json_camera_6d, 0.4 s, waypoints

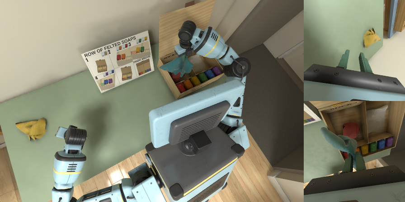R 194 -255 929, 13 37 92, 89 -46 6, 10. L -464 176 835, -65 10 76, -72 -41 -56, 30. Base. Camera 1868, 10 -30 -95
{"right": {"position": [0.194, -0.255, 0.929], "rotation": [-0.444, -0.810, 0.384, 0.887, -0.459, 0.057], "gripper": 0.010}, "left": {"position": [-0.464, 0.176, 0.835], "rotation": [-0.256, 0.904, -0.343, -0.720, -0.415, -0.557], "gripper": 0.030}, "base": [0.000, 0.000, 0.000]}

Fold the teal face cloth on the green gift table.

{"right": {"position": [0.254, -0.295, 0.949], "rotation": [-0.435, -0.798, 0.416, 0.883, -0.469, 0.024], "gripper": 0.006}, "left": {"position": [-0.464, 0.176, 0.835], "rotation": [-0.256, 0.904, -0.344, -0.720, -0.415, -0.556], "gripper": 0.030}, "base": [0.000, 0.000, 0.000]}
